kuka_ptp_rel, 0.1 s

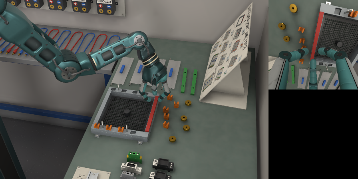R joints -19 24 78 -33 -80 -124, 542 100 111, 0 0 -100, -79 61 0, 31, tips 0 -23 153, 21 12 153, -21 12 153. Torso joints 829. Base. Camera 424 -897 1022, 3 75 -66, 100 -7 -4

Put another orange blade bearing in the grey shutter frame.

PTP_REL {A1 -0.29, A2 -1.14, A3 2.56, A4 -0.12, A5 -1.04, A6 -0.38}
GRIP(31.1)
SET_base({forward 17.9, left 0.1, turn_left 0.53})
